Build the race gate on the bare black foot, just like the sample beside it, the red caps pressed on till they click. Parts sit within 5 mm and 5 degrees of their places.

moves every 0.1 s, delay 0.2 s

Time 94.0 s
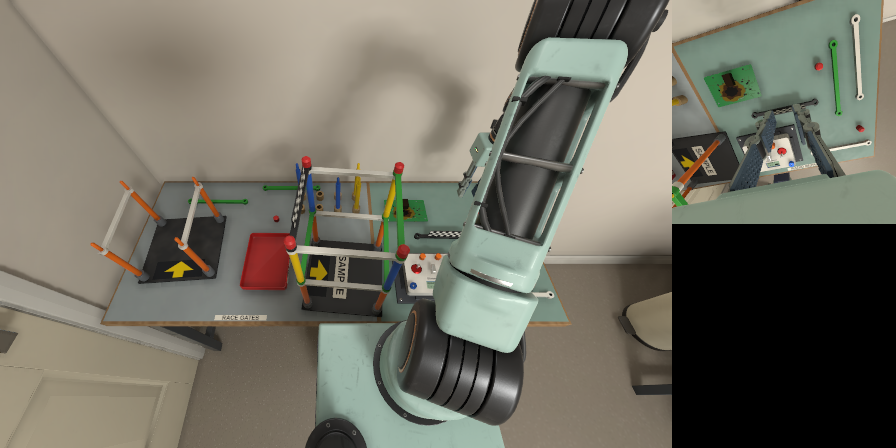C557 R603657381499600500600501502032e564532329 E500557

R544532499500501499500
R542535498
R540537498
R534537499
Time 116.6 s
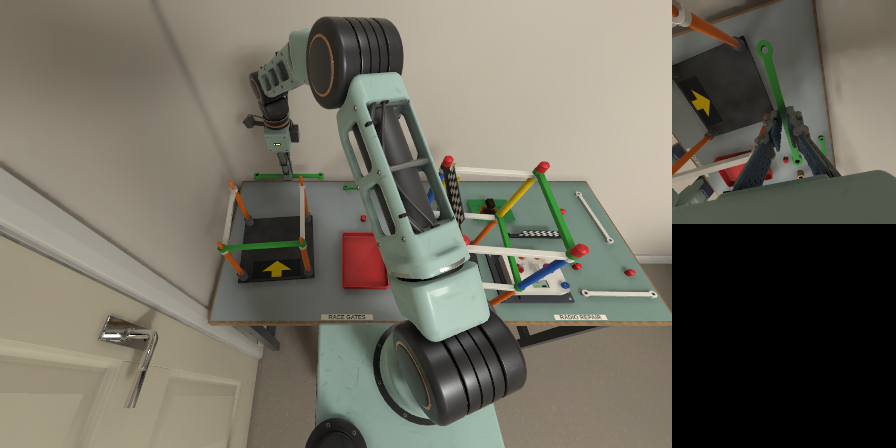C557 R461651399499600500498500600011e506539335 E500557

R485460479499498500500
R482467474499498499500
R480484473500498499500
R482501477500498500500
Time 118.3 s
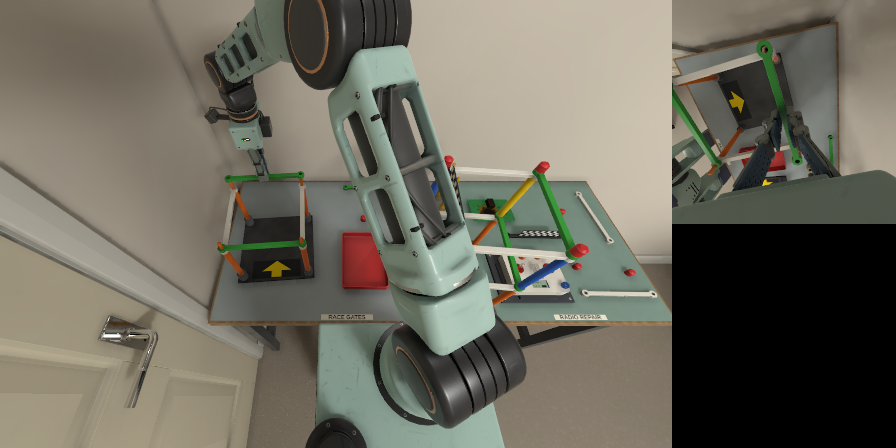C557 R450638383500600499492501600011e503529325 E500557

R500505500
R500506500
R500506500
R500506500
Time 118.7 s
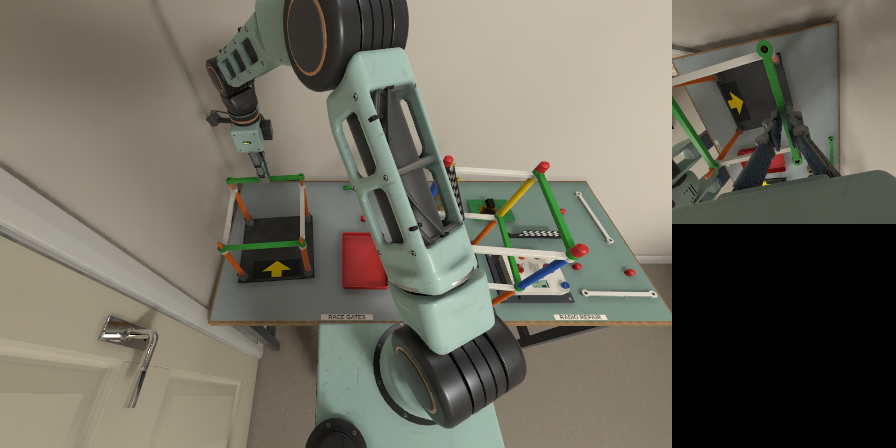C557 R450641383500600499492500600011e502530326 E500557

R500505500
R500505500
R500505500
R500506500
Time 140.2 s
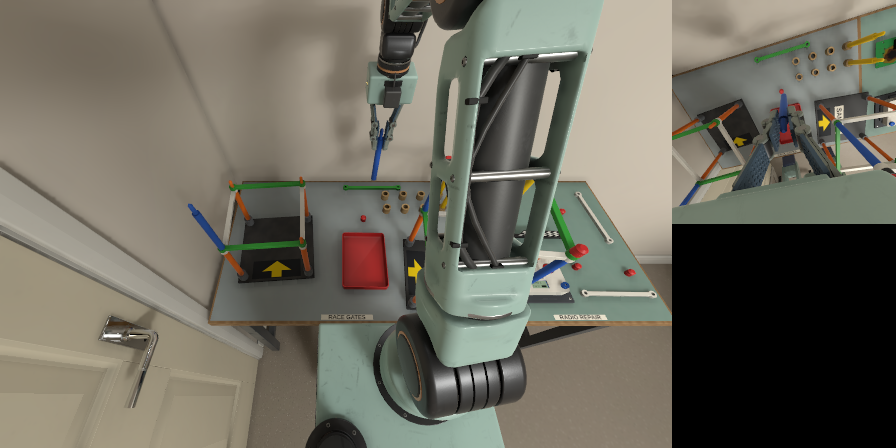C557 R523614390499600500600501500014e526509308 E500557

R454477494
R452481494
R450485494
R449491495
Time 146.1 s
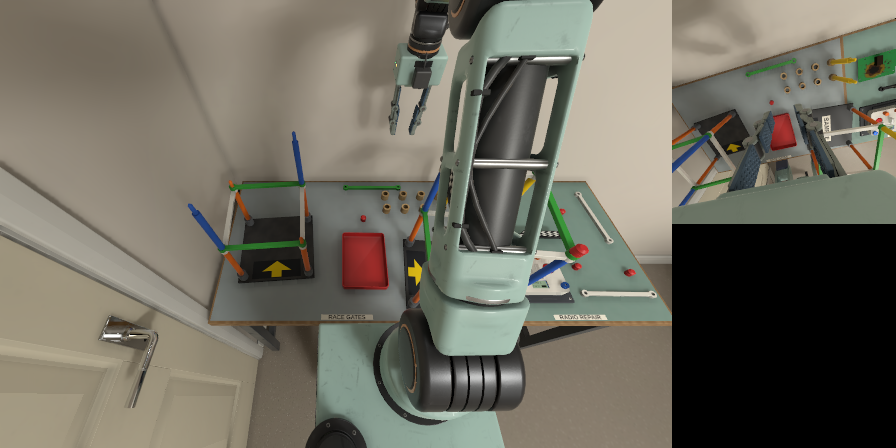C557 R549615402499600500600501500038e538518321 E500557

R549520508
R548521509e519521517
R547523510
R544526510
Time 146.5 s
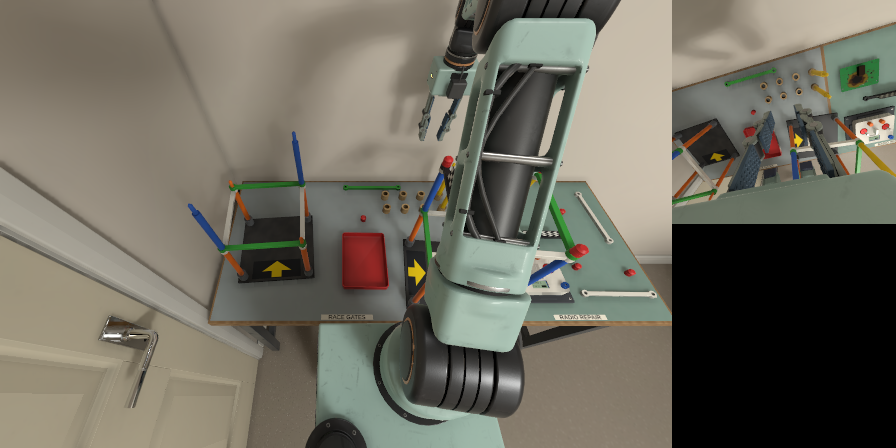C557 R570624406498600500600502500038e547526328 E500557

R543530509
R536533507
R524532505
R513527504
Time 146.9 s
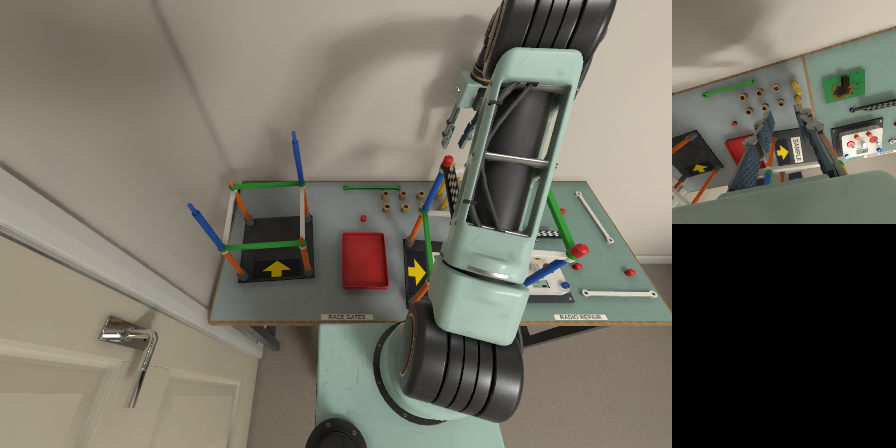C557 R589636410498600500600502500038e557538335 E500557

R506520502
R502513501
R500507500
R499503500
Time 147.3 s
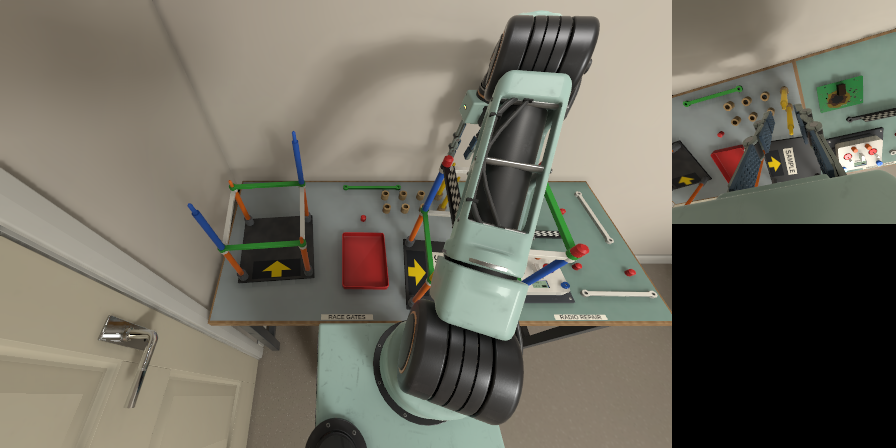C557 R595646411499600500600501500038e560544338 E500557

hold
hold
hold
R500507500
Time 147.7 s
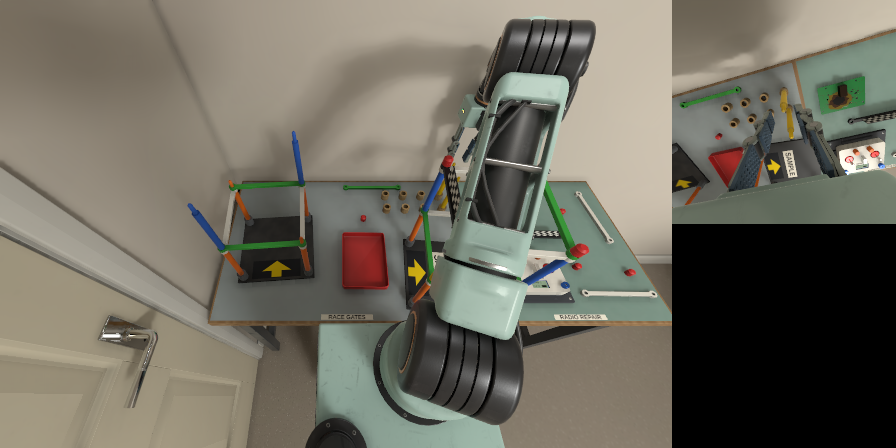C557 R595648411499600501600501500038e560544338 E500557

R500517500
R499529500
R499535500
R499531500
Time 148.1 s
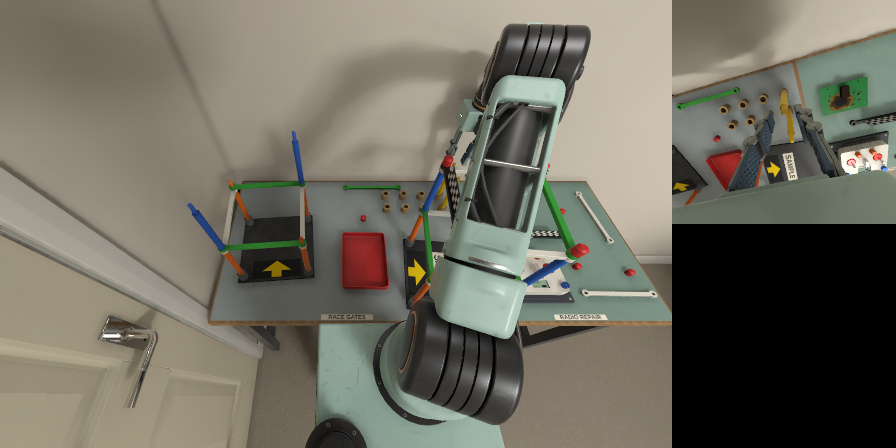C557 R595654412499600500600501500038e561547340 E500557

R500522501
R500513500
R500507500
R500503500
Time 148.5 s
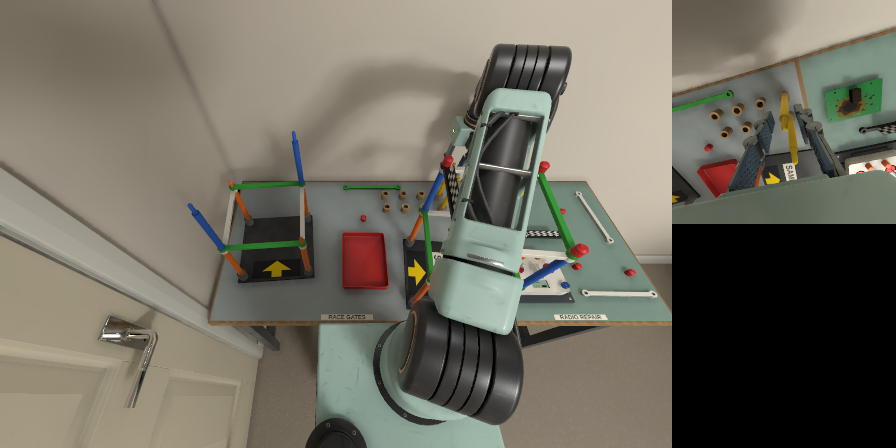C557 R594665412499600500600501500038e562552342 E500557

hold
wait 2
R500500500500500500470
hold
hold
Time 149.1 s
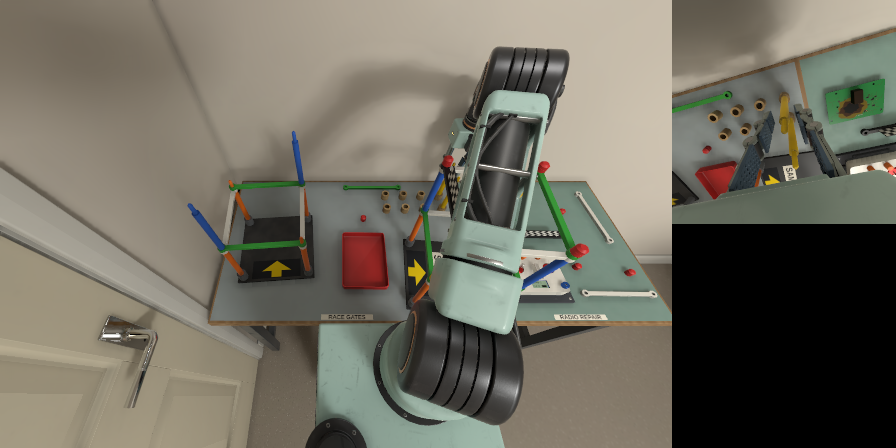C557 R594666412499600501600501500038e562553342 E500557

hold
hold
hold
hold
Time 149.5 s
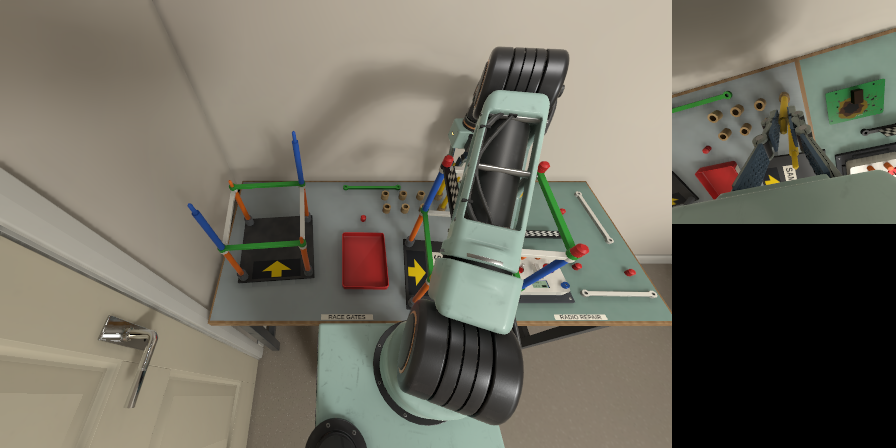C557 R594666412499600500600501500015e562553342 E500557

hold
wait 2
R500489500
R500479500
R499474499
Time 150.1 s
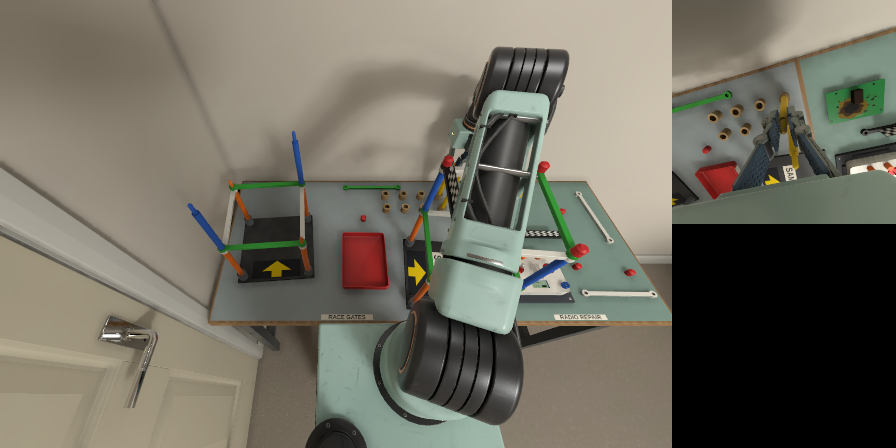C557 R594666412499600500600501500014e562552342 E500557

R495476499
R482473498
R469469497
R459469496
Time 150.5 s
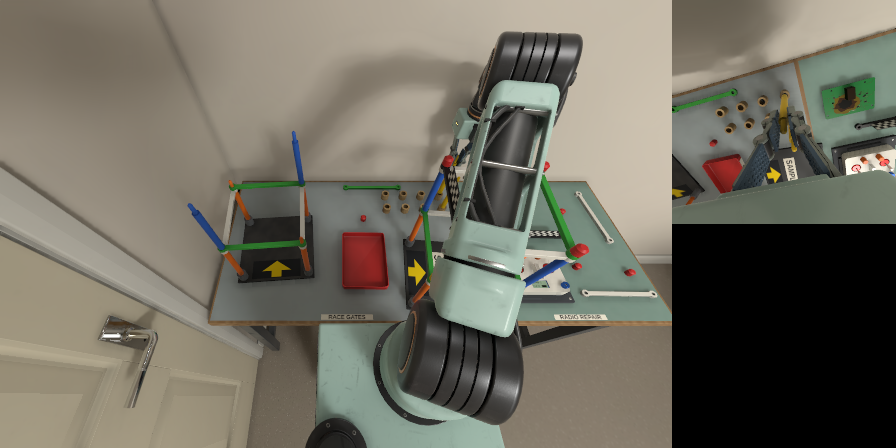C557 R593655411499600501600501500014e559544339 E500557

R453474496
R451478496
R450479495
R450480494
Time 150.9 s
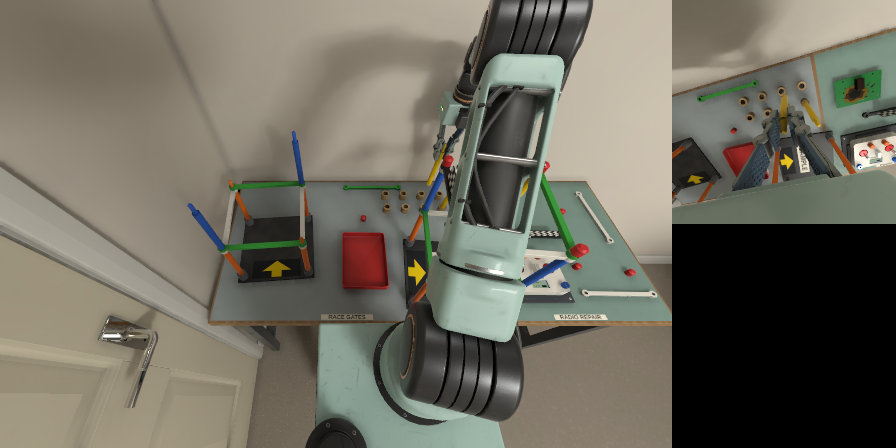C557 R574642410499600501600501500014e548532334 E500557

R450481494
R449482495
R449482494
R450481494
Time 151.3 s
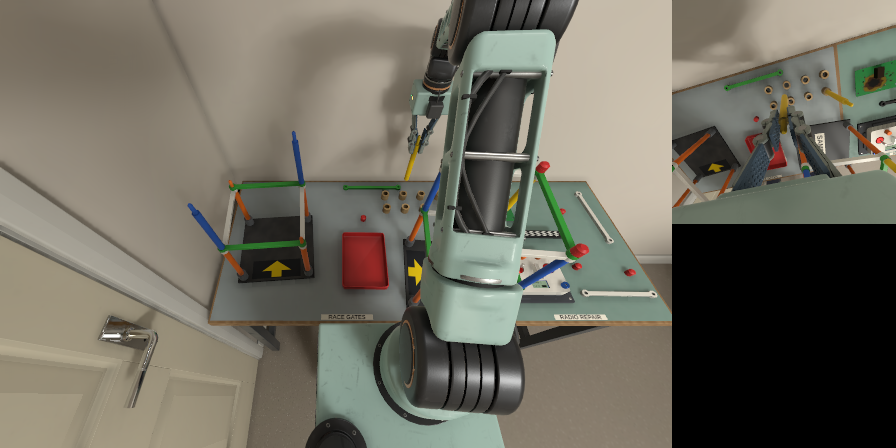C557 R552634407499600501600501500014e537524328 E500557

R451481494
R450482494
R450482493
R449482493
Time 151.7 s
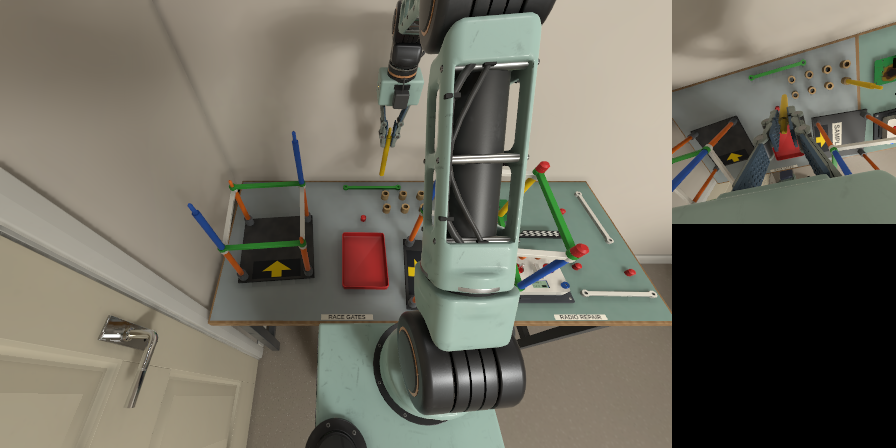C557 R531625404499600500600501500014e528520323 E500557

R450481493
R450482492
R451482492
R450482492
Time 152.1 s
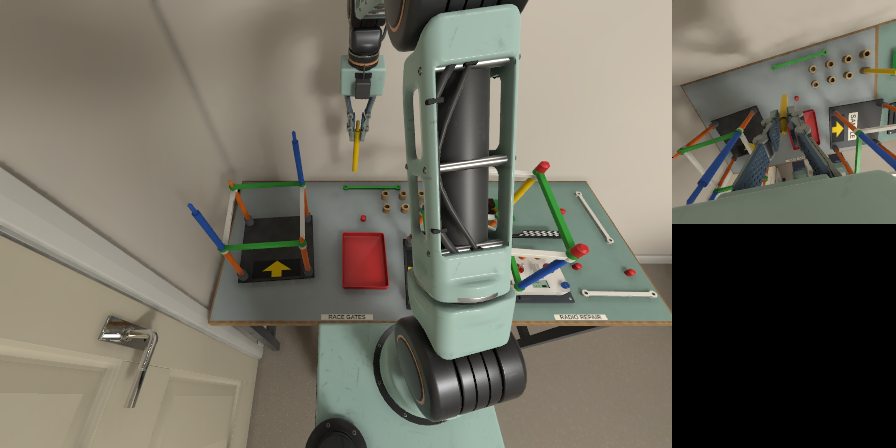C557 R509617401499600500600501500014e519517319 E500557

R450483492
R449484491
R449484491
R450485491e478505497
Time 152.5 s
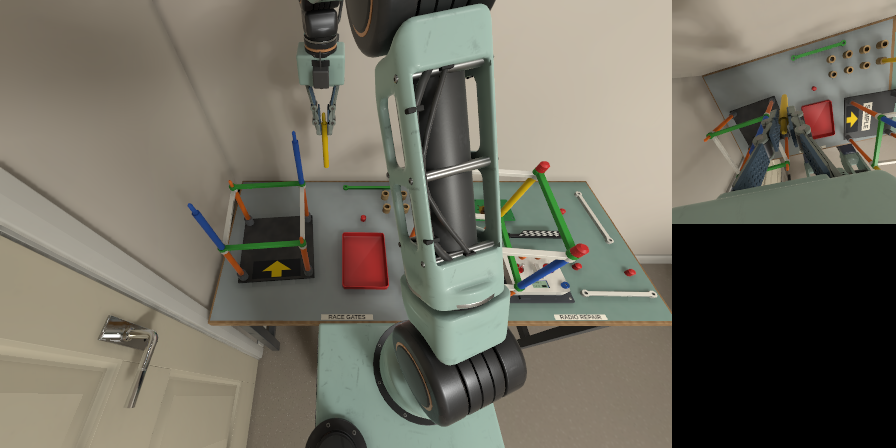C557 R487610397499600500600501500014e512517316 E500557

R450486490
R449487489
R449488488
R449491487
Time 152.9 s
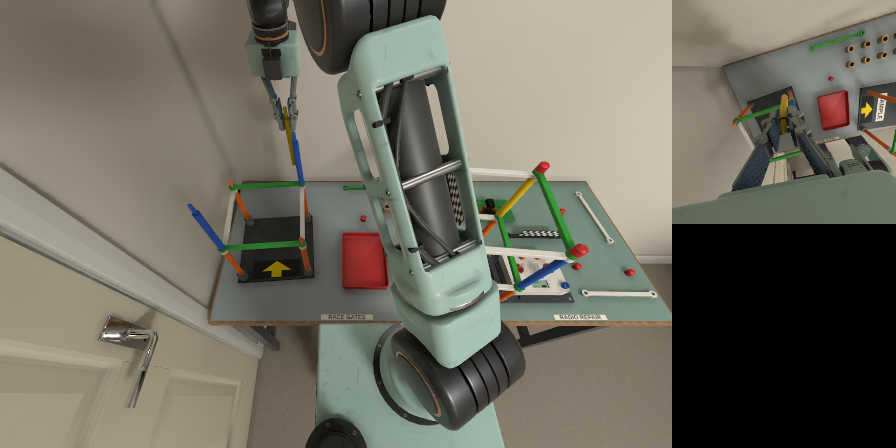C557 R464603393499600500600501500014e502520315 E500557

R449493487
R448497485
R450501485
R458508487
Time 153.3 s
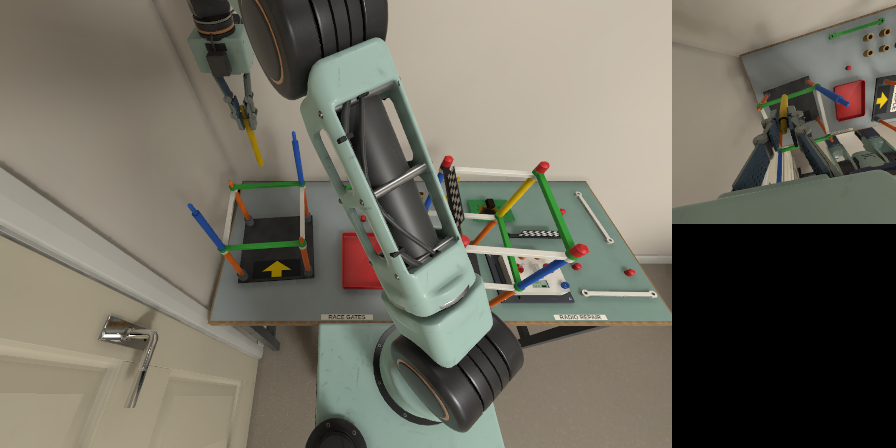C557 R442599387500600500600500500014e492527315 E500557

R469513490
R483515494
R493513498
R499509500
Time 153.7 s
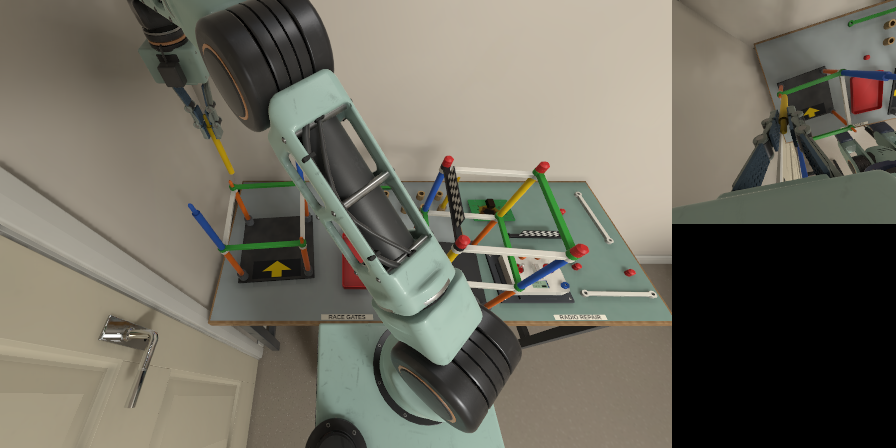C557 R426603381500600499600500501014e484533316 E500557

R500506500
hold
R500501500
hold
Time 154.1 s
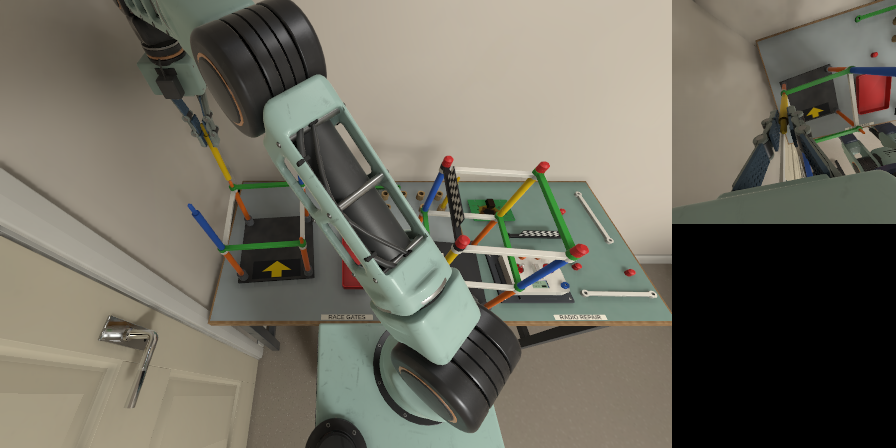C557 R425607381499600499600501501014e484533316 E500557

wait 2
R500501501
R500503502
R500504502
R500504501
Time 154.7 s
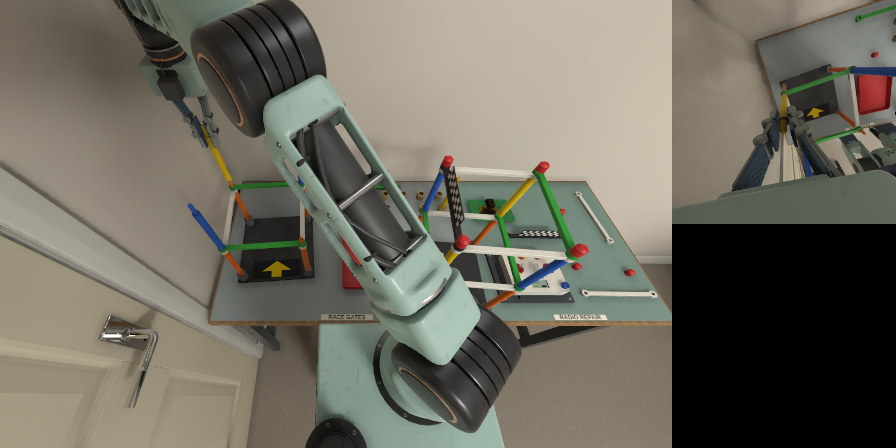C557 R425608381499600499600501501014e484534316 E500557

R500505500
R500506499
R500506499
R500505500
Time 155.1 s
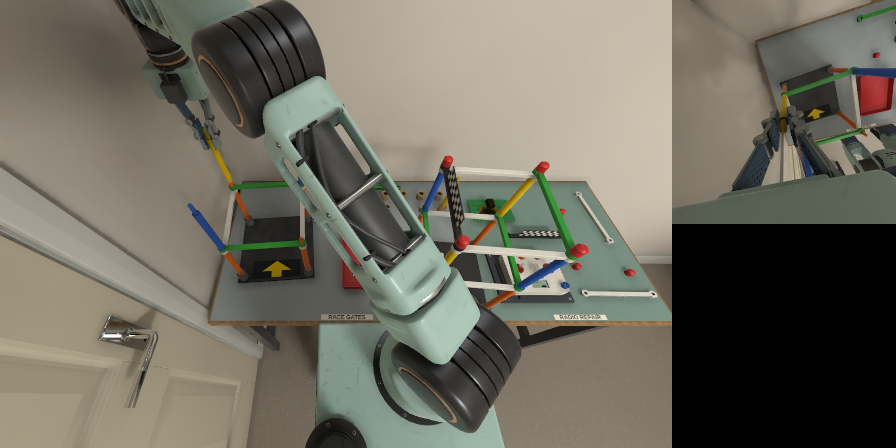C557 R425610381499600499600501501014e484534316 E500557

R500505500
R500505500
R500505500
R500505500
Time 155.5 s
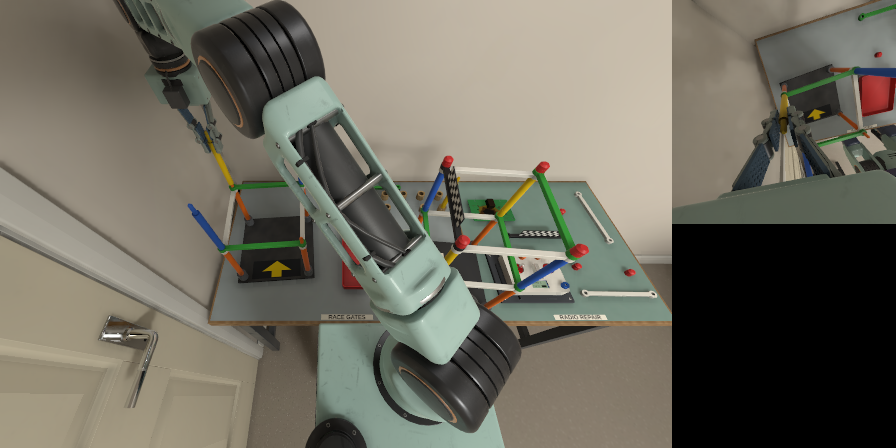C557 R425612381499600500600501500014e483534316 E500557

R500506500
R500506500
R500504500
hold
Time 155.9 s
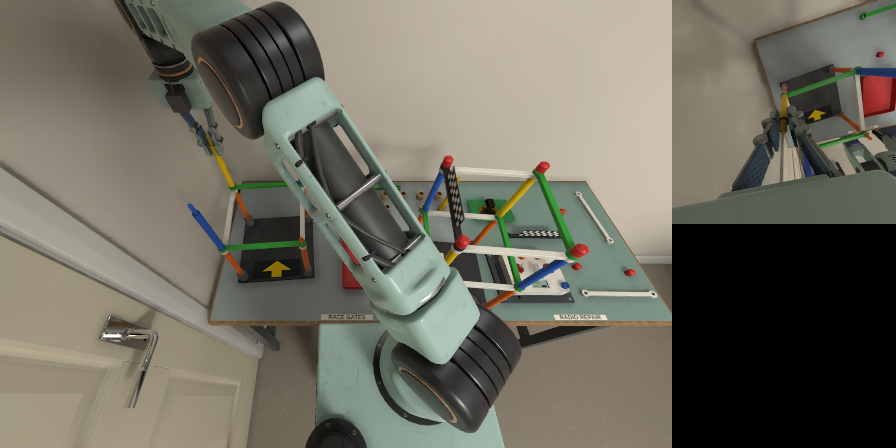C557 R425615381499600499600501500014e483535316 E500557

hold
R500501500500500500523
hold
hold
hold
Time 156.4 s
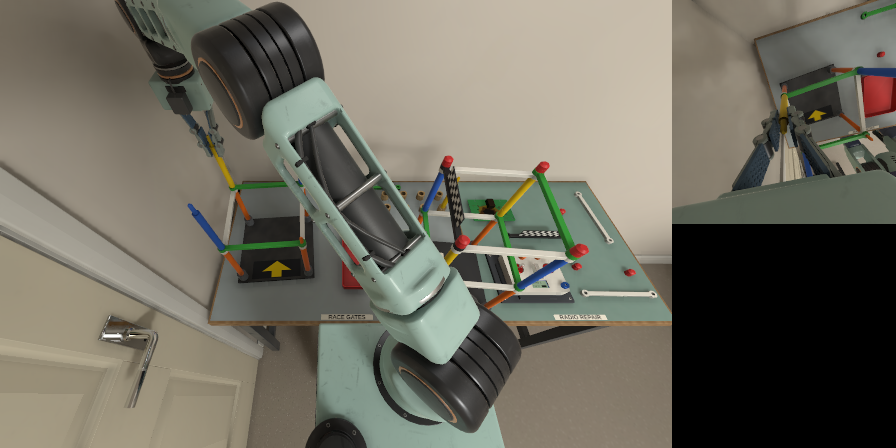C557 R425615381499600500600501501020e483535316 E500557

hold
hold
R500497500
R500490500
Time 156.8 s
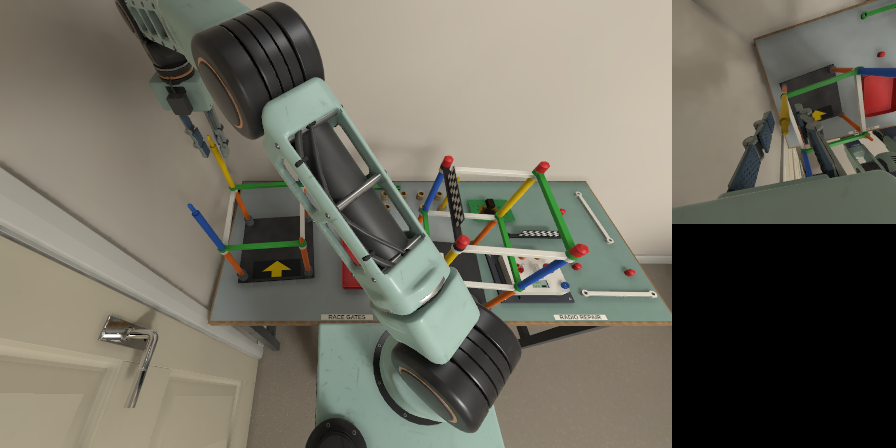C557 R425615381499600500600501501038e483535316 E500557

R501481501
R502472501
R504466502
R507465504
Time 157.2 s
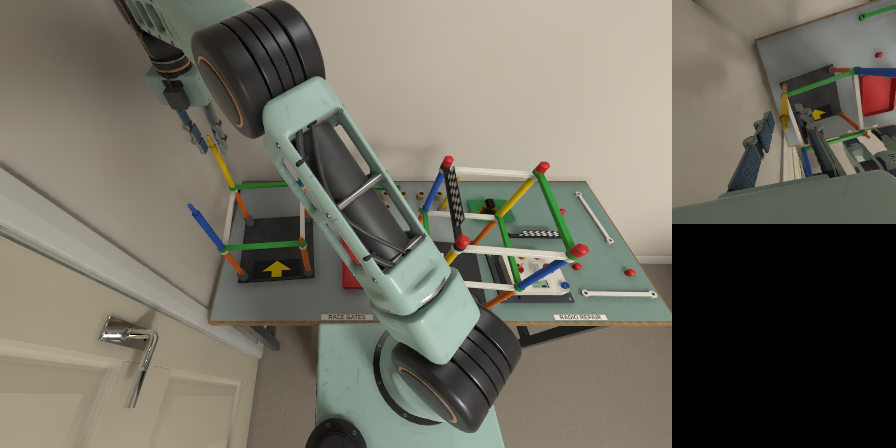C557 R425609382499600500600501501038e484534316 E500557

R510470506
R511480507
R509489506
R505496503
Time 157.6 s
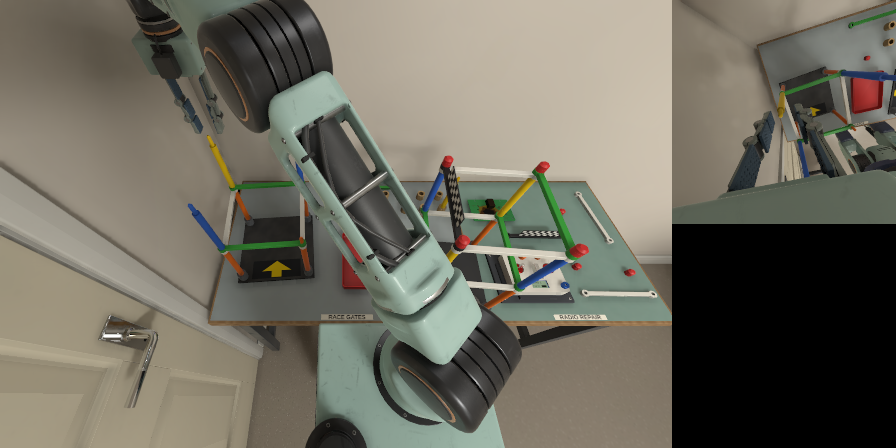C557 R428595384499600500600501501038e486533317 E500557

hold
hold
hold
hold
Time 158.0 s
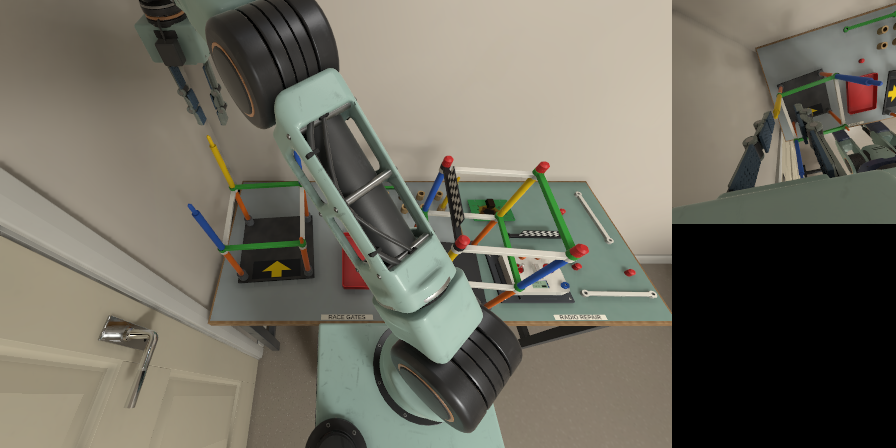C557 R430594385499600500600501501038e487533318 E500557

B500497500
B500493500
B500489500
B500486500
B500483500
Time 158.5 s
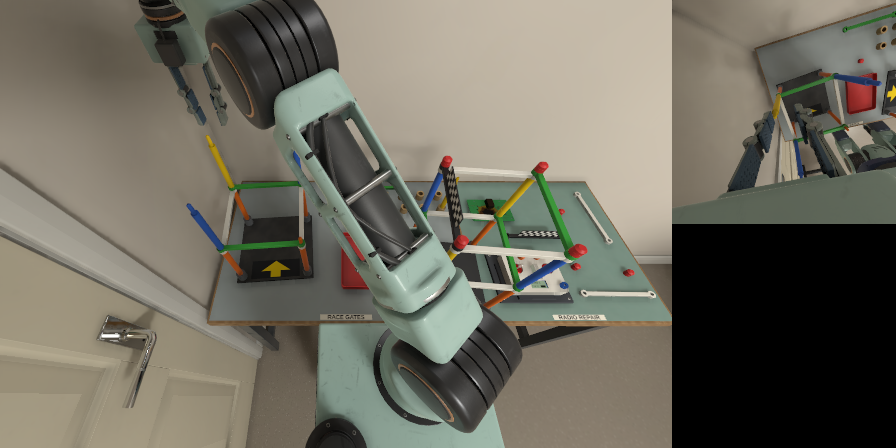C557 R430594385499600500600501501038e487533318 E500557

B500479500
B500476500
B500473500
B500471500
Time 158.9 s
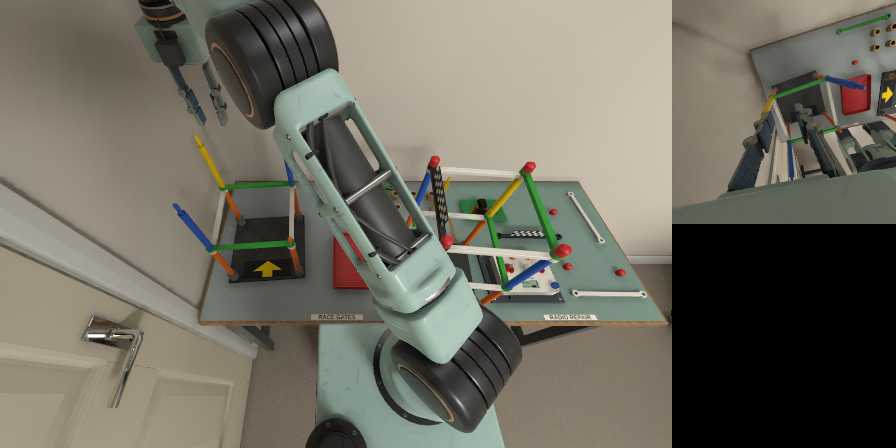C557 R430594385499600500600501501038e488533318 E500557

B500469500
B500467500
B500465500
B500463500
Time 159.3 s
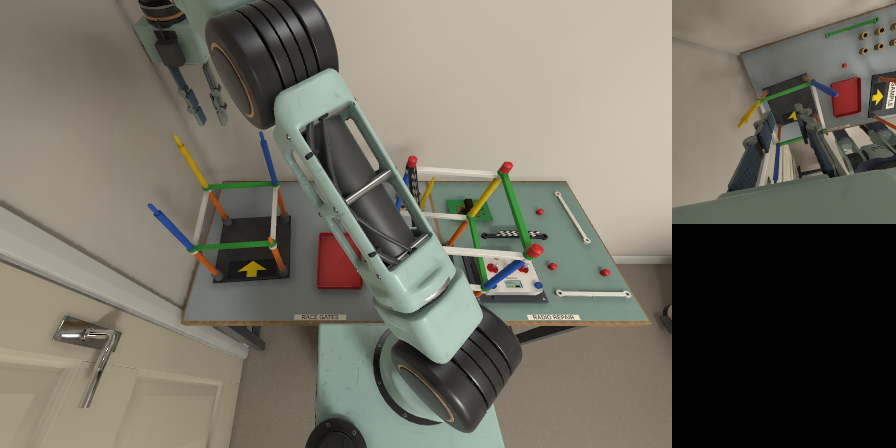C557 R430594385499600500600501501038e488533318 E500557

B500462500
B500462500
B500461500
B500461500
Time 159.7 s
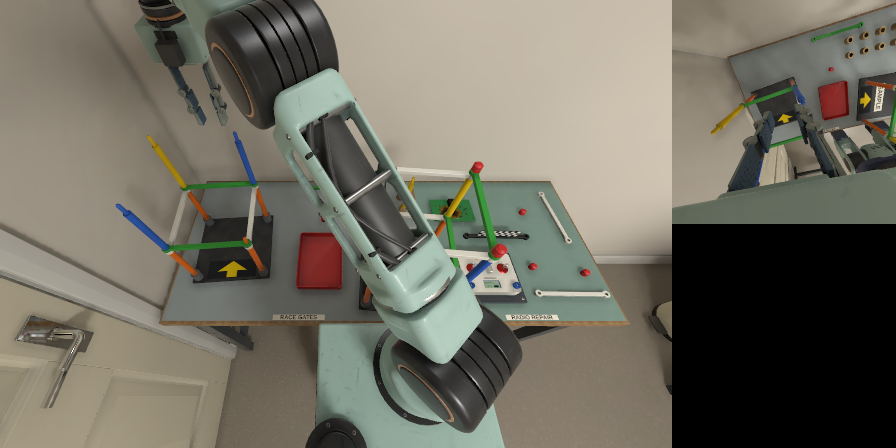C557 R430594385499600500600501501038e489533318 E500557

B500462500
B500463500
B500464500
B500466500
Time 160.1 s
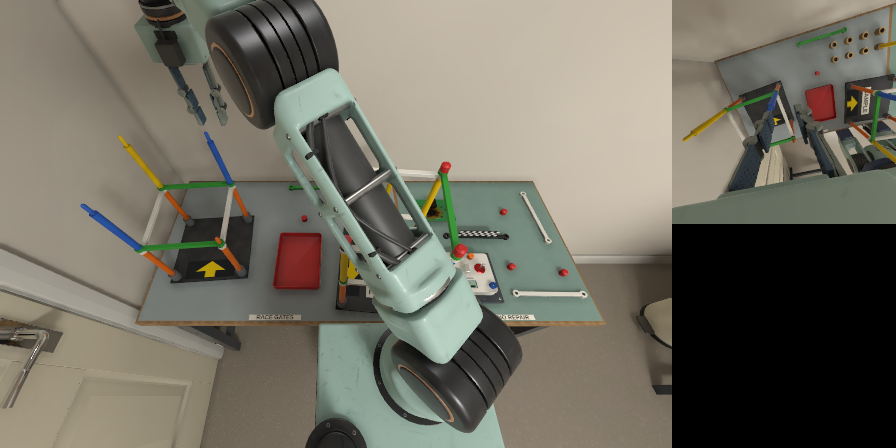C557 R430594385499600500600501501038e489533318 E500557

B500467500
B500469500
B500472500
B500475500
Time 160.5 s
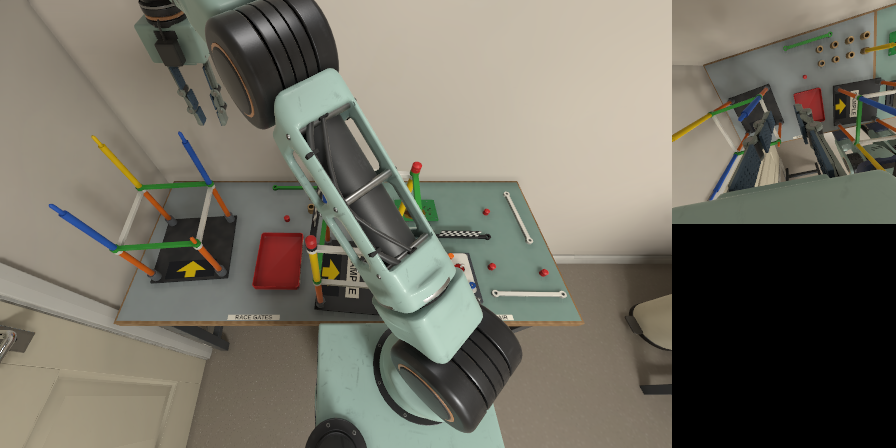C557 R430594385499600500600501501038e488533318 E500557

B500477500
B500480500
B500484500
B500488500
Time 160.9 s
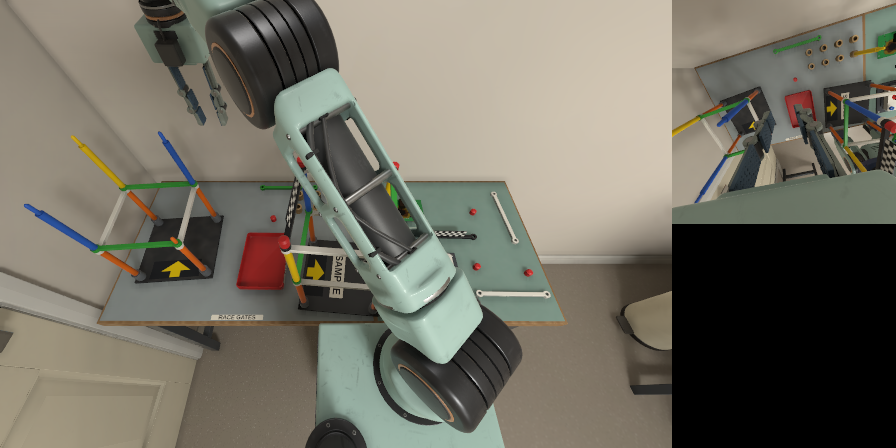C557 R430594385499600500600501501038e488533318 E500557

B500491500
B500494500
hold
hold
